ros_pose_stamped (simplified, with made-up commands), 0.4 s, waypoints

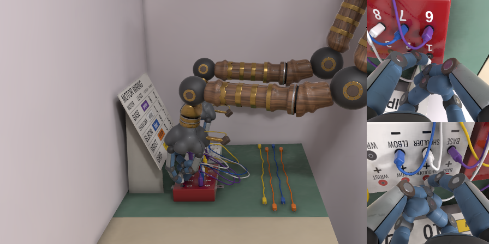R 727 -181 70, 18 18 -97, 68 68 26, 0, tips 0 18 149, 13 0 179, 0 -24 111, -14 1 179. L 727 103 71, 19 -18 -97, -68 68 -26, 0, tips 0 -18 148, 12 0 178, 0 24 111, -15 -1 179. Base. Camera 522 1474 600, 14 -96 -25, -99 -12 -6
right_pose: {position: {x: 0.7274, y: -0.1805, z: 0.0705}, orientation: {x: 0.379, y: 0.916, z: 0.119, w: 0.051}}
right_gripper: {position: 0.0000}
right_thumb: {thumb_x: 0.0000, thumb_y: 0.0184, thumb_z: 0.1486}
right_index: {index_x: 0.0133, index_y: 0.0000, index_z: 0.1789}
right_middle: {middle_x: 0.0000, middle_y: -0.0235, middle_z: 0.1113}
right_ring: {ring_x: -0.0138, ring_y: 0.0010, ring_z: 0.1792}
left_pose: {position: {x: 0.7270, y: 0.1027, z: 0.0709}, orientation: {x: -0.379, y: 0.916, z: -0.121, w: 0.052}}
left_gripper: {position: 0.0000}
left_thumb: {thumb_x: 0.0000, thumb_y: -0.0185, thumb_z: 0.1475}
left_index: {index_x: 0.0122, index_y: -0.0002, index_z: 0.1779}
left_middle: {middle_x: 0.0000, middle_y: 0.0243, middle_z: 0.1108}
left_ring: {ring_x: -0.0147, ring_y: -0.0005, ring_z: 0.1791}
base: {forward: 0.0000, left: 0.0000, turn_left: 0.000}

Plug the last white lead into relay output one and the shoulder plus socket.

right_pose: {position: {x: 0.7252, y: -0.1829, z: 0.0621}, orientation: {x: 0.379, y: 0.916, z: 0.119, w: 0.050}}
right_gripper: {position: 0.0009}
right_thumb: {thumb_x: 0.0000, thumb_y: 0.0203, thumb_z: 0.1461}
right_index: {index_x: 0.0069, index_y: -0.0008, index_z: 0.1761}
right_middle: {middle_x: 0.0000, middle_y: -0.0256, middle_z: 0.1125}
right_ring: {ring_x: -0.0063, ring_y: 0.0002, ring_z: 0.1754}
left_pose: {position: {x: 0.7246, y: 0.1053, z: 0.0626}, orientation: {x: -0.379, y: 0.916, z: -0.121, w: 0.051}}
left_gripper: {position: 0.0005}
left_thumb: {thumb_x: 0.0000, thumb_y: -0.0209, thumb_z: 0.1464}
left_index: {index_x: 0.0045, index_y: 0.0007, index_z: 0.1733}
left_middle: {middle_x: 0.0000, middle_y: 0.0257, middle_z: 0.1133}
left_ring: {ring_x: -0.0073, ring_y: 0.0001, ring_z: 0.1758}
base: {forward: -0.0001, left: -0.0001, turn_left: -0.001}
